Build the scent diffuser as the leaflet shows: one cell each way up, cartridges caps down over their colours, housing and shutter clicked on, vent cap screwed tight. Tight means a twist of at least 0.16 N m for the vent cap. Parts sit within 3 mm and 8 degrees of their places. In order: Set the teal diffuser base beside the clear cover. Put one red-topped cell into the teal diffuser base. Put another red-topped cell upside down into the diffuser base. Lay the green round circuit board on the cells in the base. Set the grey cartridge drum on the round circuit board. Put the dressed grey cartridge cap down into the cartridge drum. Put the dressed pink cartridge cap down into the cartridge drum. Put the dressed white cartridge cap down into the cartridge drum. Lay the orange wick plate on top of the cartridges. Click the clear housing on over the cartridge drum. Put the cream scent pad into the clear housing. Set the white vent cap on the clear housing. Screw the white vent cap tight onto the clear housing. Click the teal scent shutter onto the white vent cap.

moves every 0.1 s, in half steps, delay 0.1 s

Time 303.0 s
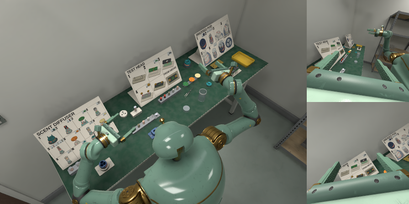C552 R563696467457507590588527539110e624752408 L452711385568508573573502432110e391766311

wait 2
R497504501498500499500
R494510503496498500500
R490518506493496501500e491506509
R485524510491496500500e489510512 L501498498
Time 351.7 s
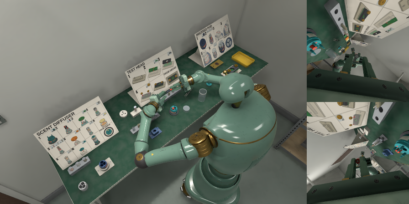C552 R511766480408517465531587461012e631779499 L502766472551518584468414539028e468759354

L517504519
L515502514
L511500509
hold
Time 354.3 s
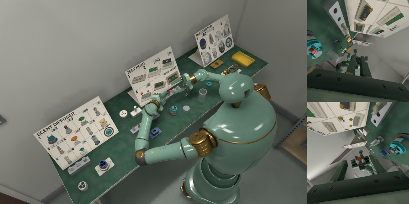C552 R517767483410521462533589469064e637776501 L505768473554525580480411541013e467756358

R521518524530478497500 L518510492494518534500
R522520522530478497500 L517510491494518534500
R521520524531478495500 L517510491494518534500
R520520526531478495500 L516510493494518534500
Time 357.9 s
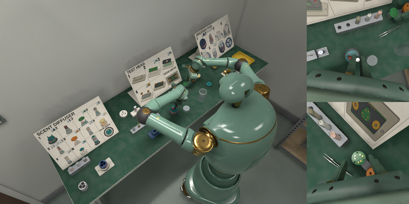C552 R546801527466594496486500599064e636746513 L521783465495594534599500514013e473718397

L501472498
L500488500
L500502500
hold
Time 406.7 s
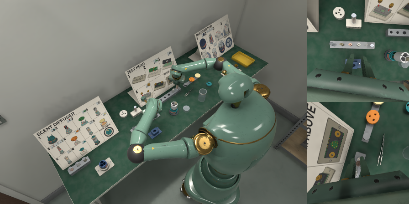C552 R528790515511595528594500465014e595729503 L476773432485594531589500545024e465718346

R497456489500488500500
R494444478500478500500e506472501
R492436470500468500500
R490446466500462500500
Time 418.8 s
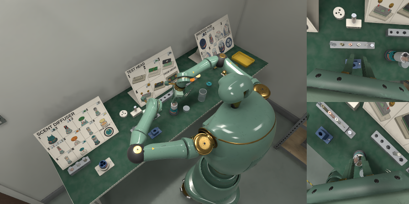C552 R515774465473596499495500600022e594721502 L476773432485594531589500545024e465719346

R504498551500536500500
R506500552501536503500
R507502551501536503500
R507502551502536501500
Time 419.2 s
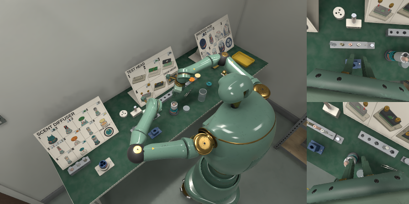C552 R516774477472596506521500598022e598721504 L476773432485594531589500545024e465719346

R505506550500536500500
R504508551500534500500
R507516551502534501500
R507520551502536501500
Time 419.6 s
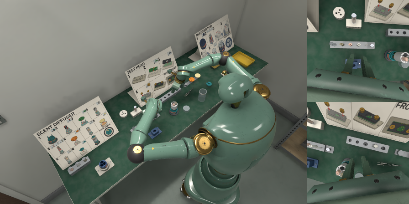C552 R517776488474596514546500589022e600722505 L476773432485594531589500545024e465719346

R507526551501536503500
R507530551501536503500
R507534551502536501500
R506536548502534501500
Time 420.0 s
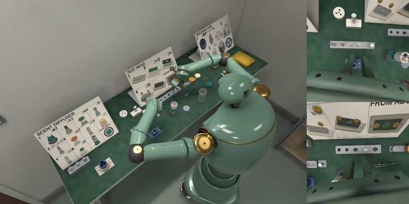C552 R518782499478595520568500573022e601726506 L477773432485594531589500545024e465719346

R506538541502528501500
R504538533502520501500
R500528519500512500500
R500516507
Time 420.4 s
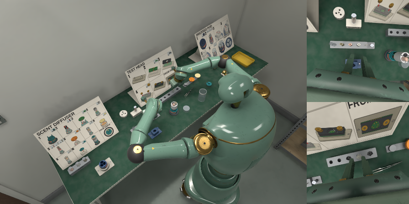C552 R519790506481595524579500562022e601731506 L476773432485594531589500545024e465719346

R500506500
hold
hold
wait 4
R499508502500498500511
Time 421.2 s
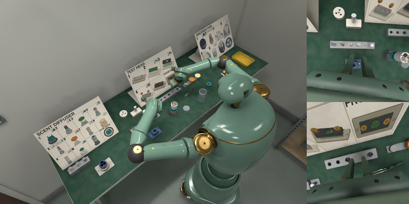C552 R519791506481595524579500562022e601731506 L476773432485594531589500545024e465719346

R498516503500494500500
R498520503
R498518503
R499516502
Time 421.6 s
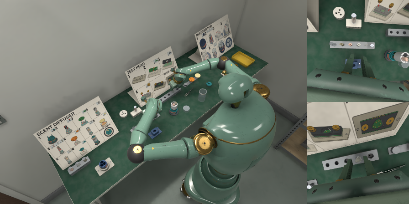C552 R518795507480595524577500564033e600734506 L476773432485594531589500545024e465719346

R500512500
hold
hold
hold
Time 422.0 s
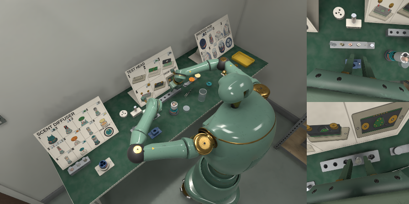C552 R518797507480595524577500564033e600735506 L476773432485594531589500545024e465719346

R502498501502500501477
hold
hold
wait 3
R501492498
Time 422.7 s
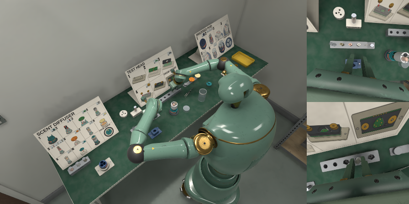C552 R518796507480595524577500564019e601735506 L476773432485594531589500545024e465719346

R501484498
R501476498
R500472500
R500466500
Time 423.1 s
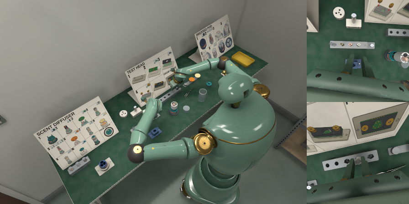C552 R518792507480595524577500564019e601732506 L476773432485594531589500545024e465719346

R499466497
R500468488
R498470476
R496466451
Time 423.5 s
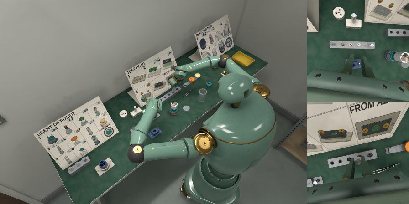C552 R518786504480595524577500564019e600728506 L476773432485594531589500545024e465719346

R494458429
R493452414
R491450409498498499500
R490452408
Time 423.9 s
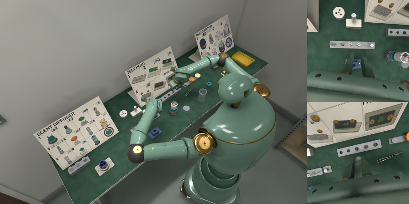C552 R516776488480595524577500564019e595721502 L476773432485594531589500545024e465719346

R490454411
R492456416
R494464424
R497492450
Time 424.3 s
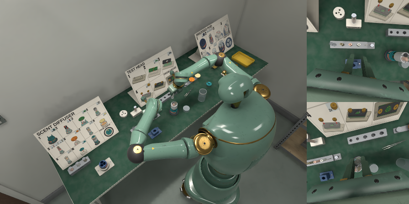C552 R514767470480595524577500564019e587715496 L476773432485594531589500545024e465719346

R498518476
R499524495
R500516500
R501508498
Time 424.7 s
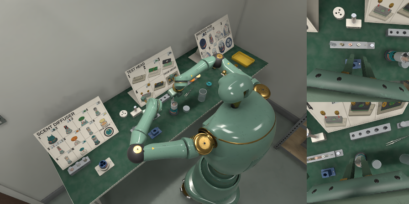C552 R514771467480595524577500564019e586717495 L476773432485594531589500545024e465719346

hold
hold
R502500501
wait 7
R503500499498502499500
R507502497497506498500
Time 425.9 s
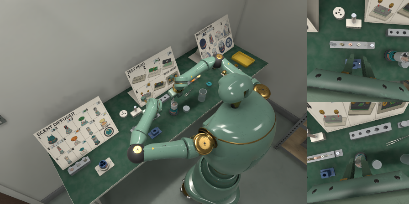C552 R514772467480595524577500564019e586717495 L476773432485594531589500545024e465719346

R508506495498506496500
R507508497498504496500
R504510498
R503510499
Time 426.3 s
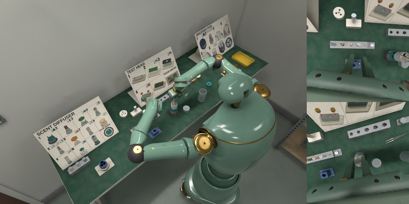C552 R515773466483596522579499561019e585718495 L476773432485594531589500545024e465719346

R503510499
R500510500
R500512500
R501518498
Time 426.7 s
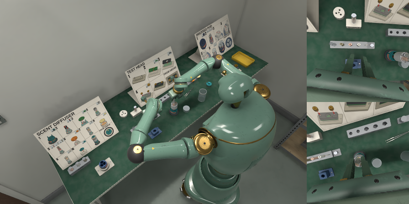C552 R515774466483596523579499561019e585719495 L477773432485594531589500545024e465719346

R501522498
R500500500
R501498503
hold
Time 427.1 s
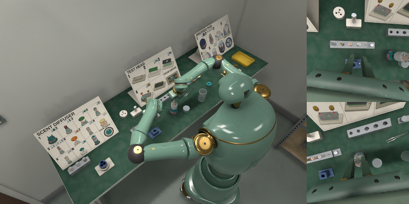C552 R515774466483596523579499561019e585719495 L476773432485594531589500545024e465719346

hold
hold
hold
R501502498
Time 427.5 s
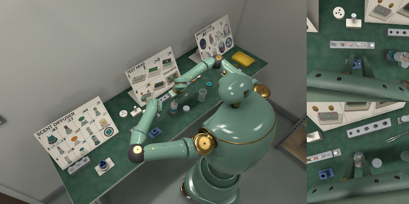C552 R515775466483596522579500561019e585719495 L476773432485594531589500545024e465719346

R501504498
R503506499
R503508499
hold
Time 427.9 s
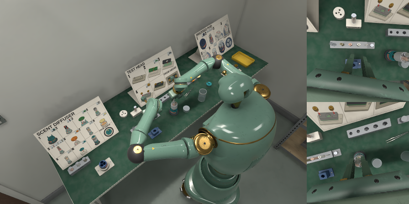C552 R515775466483596523579500562019e585719495 L477773432485594531589500545024e465719346

hold
R500496500
R499484502
R496482507
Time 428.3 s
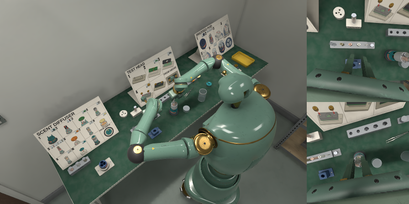C552 R515774466483596522579499561019e585718495 L476773432485594531589500545024e465719346

R495490509
R496496507
hold
hold
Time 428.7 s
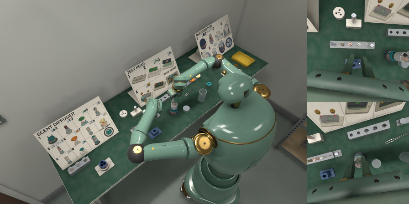C552 R514772468483596522579500561019e585718495 L476773432485594531589500545024e465719346

R500500500
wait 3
R502500497497500501500
R504500493495498501500
R507504492495498501500
